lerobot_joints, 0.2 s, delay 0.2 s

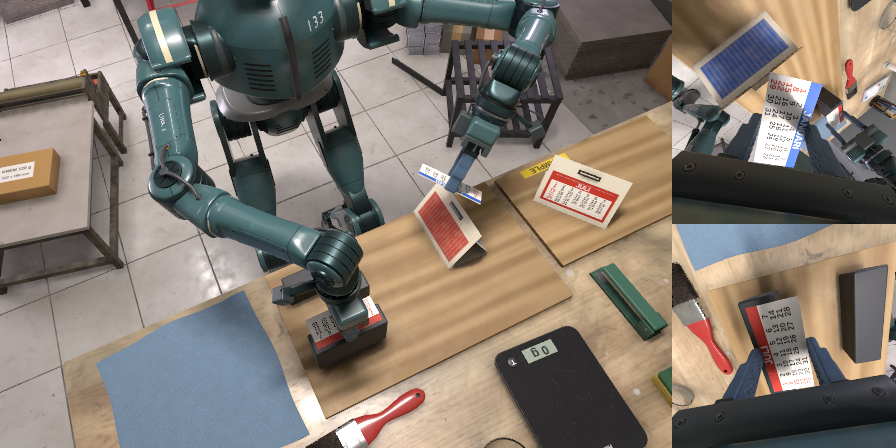R joints 89 9 -75 50 -102 99 -54, 607 -87 108, 3 0 -100, -100 -6 -3, 56. L joints 80 62 -62 111 -78 75 -85, 467 188 182, 26 -53 -81, 65 -53 55, 55. Torso joints 292. Base. Camera 895 -174 908, -50 15 -85, 37 93 -5
{"right_j1.pos": 88.6, "right_j2.pos": 9.4, "right_j3.pos": -74.9, "right_j4.pos": 49.9, "right_j5.pos": -101.7, "right_j6.pos": 98.8, "right_j7.pos": -54.1, "right_grip.pos": 51, "left_j1.pos": 79.7, "left_j2.pos": 61.9, "left_j3.pos": -61.6, "left_j4.pos": 110.8, "left_j5.pos": -77.9, "left_j6.pos": 75.1, "left_j7.pos": -84.9, "left_grip.pos": 50, "t1.pos": 292.4, "forward.pos": 0.0, "left.pos": 0.0, "turn_left.pos": 0.0}

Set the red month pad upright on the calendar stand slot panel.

{"right_j1.pos": 90.5, "right_j2.pos": 9.6, "right_j3.pos": -73.3, "right_j4.pos": 52.7, "right_j5.pos": -100.1, "right_j6.pos": 99.8, "right_j7.pos": -54.8, "right_grip.pos": 49, "left_j1.pos": 76.4, "left_j2.pos": 65.6, "left_j3.pos": -59.9, "left_j4.pos": 110.2, "left_j5.pos": -74.4, "left_j6.pos": 72.1, "left_j7.pos": -94.2, "left_grip.pos": 49, "t1.pos": 292.3, "forward.pos": 0.2, "left.pos": 0.0, "turn_left.pos": 0.0}
